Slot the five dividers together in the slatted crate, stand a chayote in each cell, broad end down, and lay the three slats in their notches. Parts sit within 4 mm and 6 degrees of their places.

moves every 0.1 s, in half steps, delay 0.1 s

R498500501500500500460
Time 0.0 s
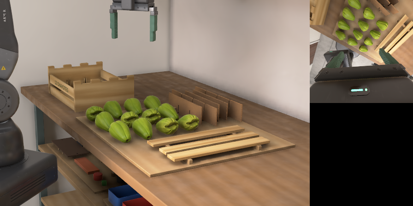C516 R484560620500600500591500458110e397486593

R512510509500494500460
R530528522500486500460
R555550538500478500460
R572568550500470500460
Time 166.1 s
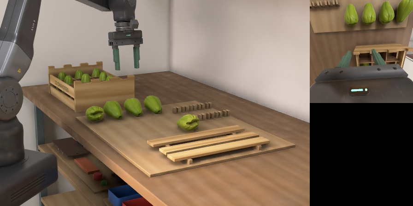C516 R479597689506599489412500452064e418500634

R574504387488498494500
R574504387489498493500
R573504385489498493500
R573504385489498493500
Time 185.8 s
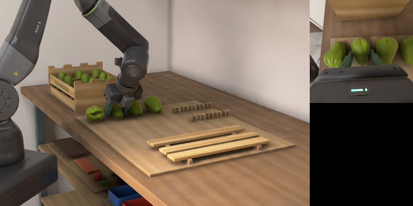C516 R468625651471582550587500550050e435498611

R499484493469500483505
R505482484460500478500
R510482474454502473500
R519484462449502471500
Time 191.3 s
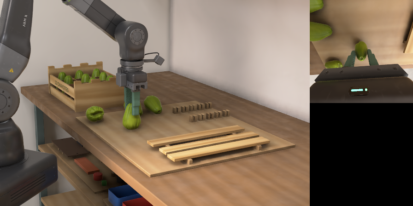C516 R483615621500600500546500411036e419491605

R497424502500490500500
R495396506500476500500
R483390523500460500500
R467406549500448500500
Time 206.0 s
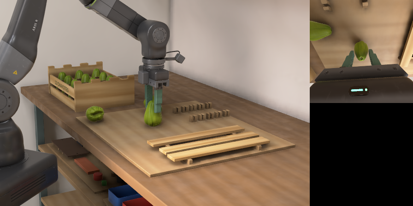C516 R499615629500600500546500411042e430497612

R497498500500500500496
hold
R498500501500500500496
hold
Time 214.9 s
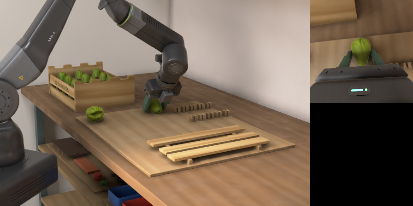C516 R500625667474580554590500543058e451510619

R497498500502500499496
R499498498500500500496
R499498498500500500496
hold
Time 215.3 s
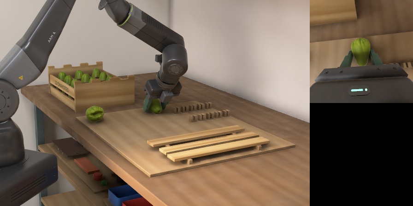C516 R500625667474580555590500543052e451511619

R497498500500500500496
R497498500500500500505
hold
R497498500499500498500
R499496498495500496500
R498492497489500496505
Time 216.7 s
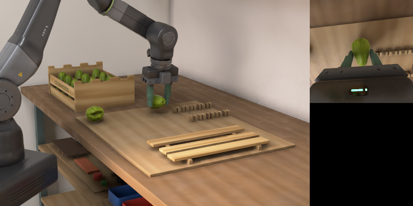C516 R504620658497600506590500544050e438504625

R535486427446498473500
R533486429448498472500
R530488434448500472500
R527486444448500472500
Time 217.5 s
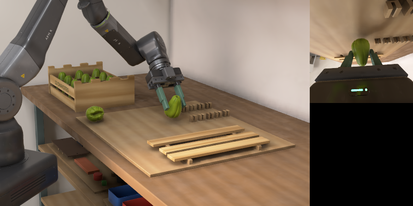C516 R517615634533570436589500546050e441512636

R498504497473500485500
R499504498484500492515
hold
R497498500499500498500
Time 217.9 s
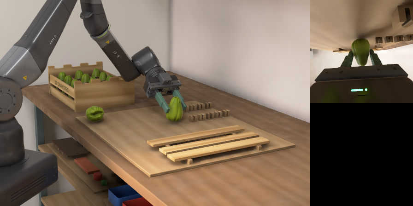C516 R517616634540551424589500546050e445518643

hold
hold
hold
hold
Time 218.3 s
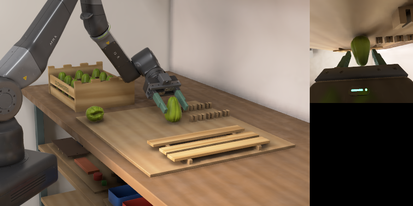C516 R517616634540550423589500546065e445519644

R499498498506500505500
R499496498516500508500
R497494500531502514500
R494494502544506521500
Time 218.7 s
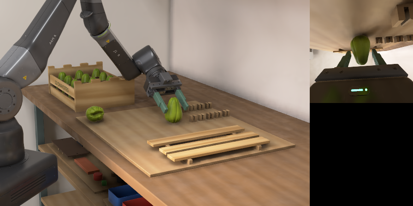C516 R517616634538556426589500546065e444517642

R492492503557520524500
R491494507565538525496
R490494510573560519500
R491494512574578511500
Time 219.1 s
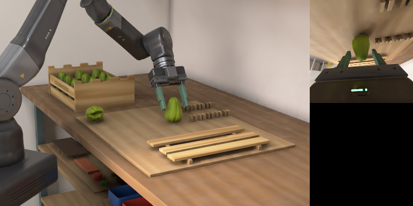C516 R516615635517585451595499532065e442509631

R493492511564588501495
R495494509551592494496
R496496508531592491496
R497498502515592493496
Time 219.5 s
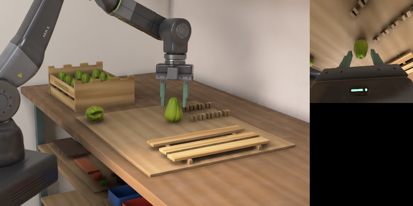C516 R515614637499600492595499469057e442504619

R498502501508586497496
R499502498502574499495
R496502498500552500500
R497502500500532500500
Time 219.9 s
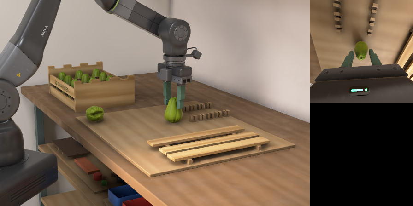C516 R515615638500600500559500419048e441503617

R497500500500516500500
hold
hold
R497498500500498500496
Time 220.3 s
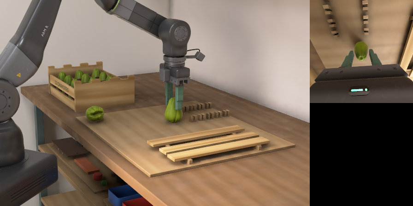C516 R515615638500600500546500411048e441504617

hold
hold
hold
R498498497500500500496
hold
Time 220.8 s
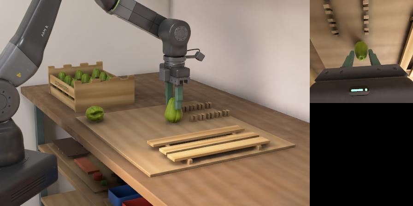C516 R515615638500600500546500411044e441504617

R497498500500500500496
hold
R497498500500500500496
hold
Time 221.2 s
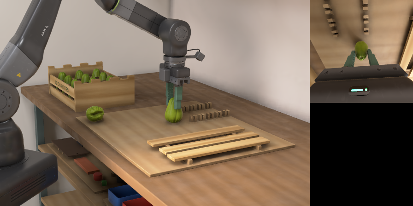C516 R515615638500600500546500411037e441504617

R497494500502500499496
R497468500502500499505
R497436500500504500500
R494404502500518500500
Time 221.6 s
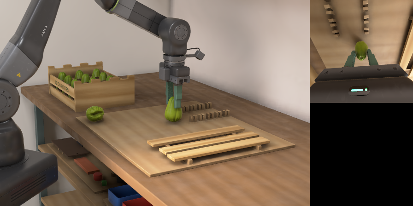C516 R515613638500600500546500411036e440503617

R487388510500534500500
R468400527500550500500
R447426546500560500500
R425456566500564500500
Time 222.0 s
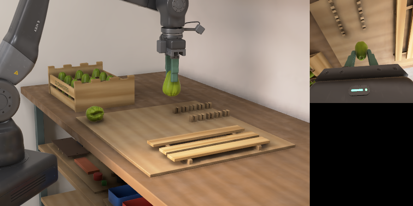C516 R512592640500600500524500403035e431497613

R409480578500562500500
R402494586500560500500
R402498589501560502500
R402500589501560502500
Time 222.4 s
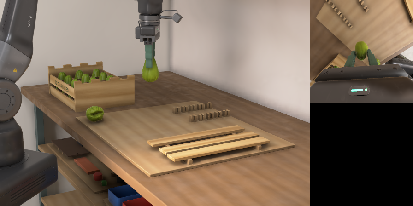C516 R494586657501600499478499403035e419493615

R401502587500560500500
R399502589500560500500
R401502587503558500500
R407500582503556500500
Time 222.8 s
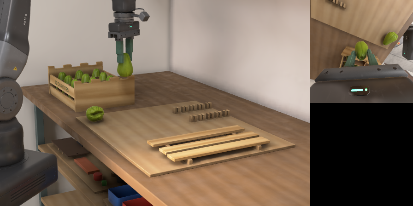C516 R473586676501600499438499422035e410492618

R415500573501550502500
R439500555501538502500
R463500534501524502500
R483500513
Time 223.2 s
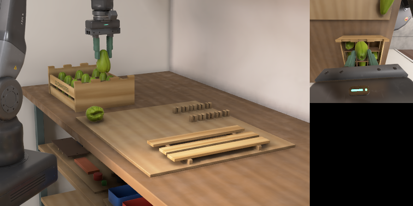C516 R455587692500600499414500449035e405492623

R494500502500502500500
hold
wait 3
R500498497
hold
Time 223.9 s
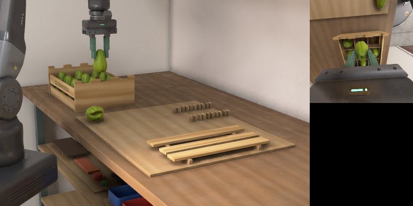C516 R453587693500600499412500453035e405493624

R500498497
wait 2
R500524500
R498552501
R498564501502502499500
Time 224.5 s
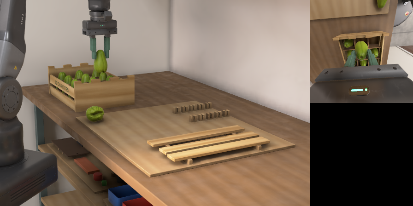C516 R454589693500600499412500453035e405493624

R497564500
R499562498
R499560498
R499554498
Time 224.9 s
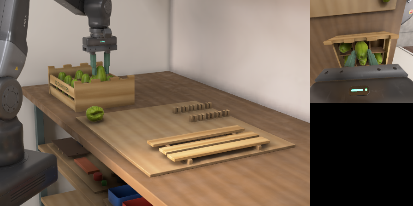C516 R454603694500600500411500454035e407496630

R499546498
R499534498
R499524498500500500510
R499512498500500500508
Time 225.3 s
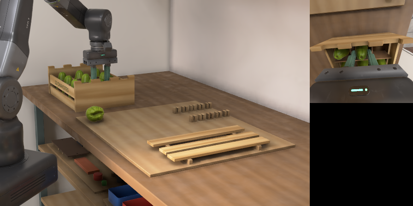C516 R454614694500600500411500454035e410498635

hold
hold
hold
hold
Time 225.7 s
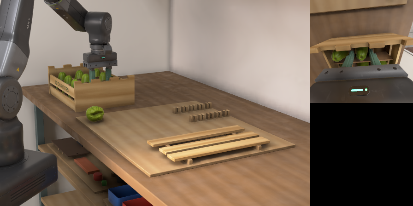C516 R454615694500600500411500454045e410499636

hold
hold
R500468497
R499436493
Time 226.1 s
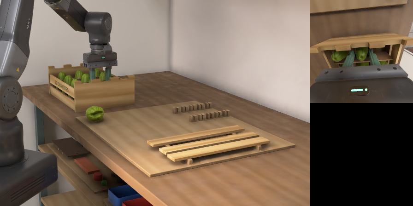C516 R454615694500600500411500454043e410499636

R497414477
R498414456500504500509
R502444418500506500500
R502480385500506500500
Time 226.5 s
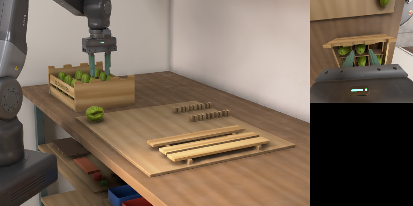C516 R453600689500600500411500455043e406493625

R501498370500506500500
R499500369498508501500
R501500368498508501500
R501502370499506498500
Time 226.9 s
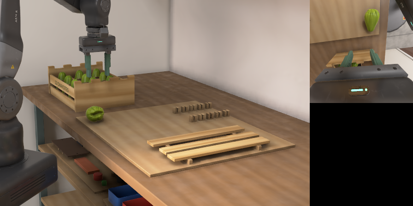C516 R454597663500600501409500459052e400488607

R499516382499506498500
R500530399498506501500
R501540439498506501500
R500540477
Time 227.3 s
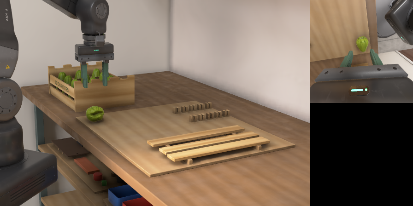C516 R454600638500600501407500464052e394486595

R500526497
hold
hold
hold
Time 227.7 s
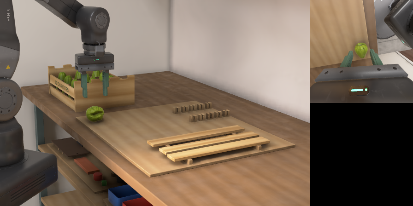C516 R454606635500600500406500465052e396487597

hold
hold
R498500501
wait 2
R500500500
hold
R500504503500500500513
R494520518
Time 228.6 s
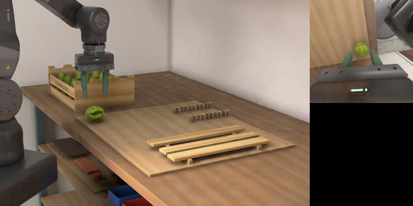C516 R454606635500600500406500465052e396487597

R489538531
R489550534
R491556527
R494550515
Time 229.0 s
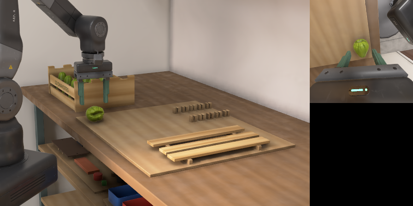C516 R452615641500600500406500465065e401488603

R498540504
R499522498
hold
hold
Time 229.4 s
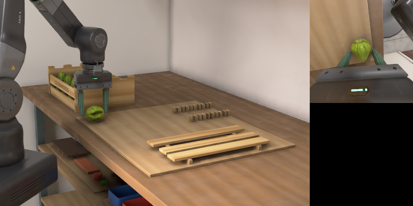C516 R452622642500600500406500465065e406489611

R500498500
R500500500
R500504500
R499508498
R499510498
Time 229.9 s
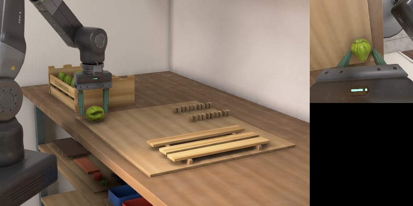C516 R452622643500600500406500465065e406490611

R500510500
R500512500
R499512498
R499510498
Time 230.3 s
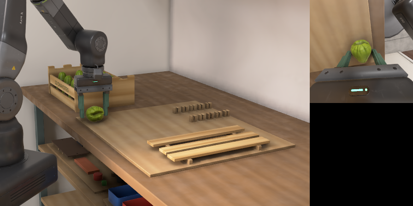C516 R452625642500600500406500465065e408490613

R498510501
R498508501
hold
hold
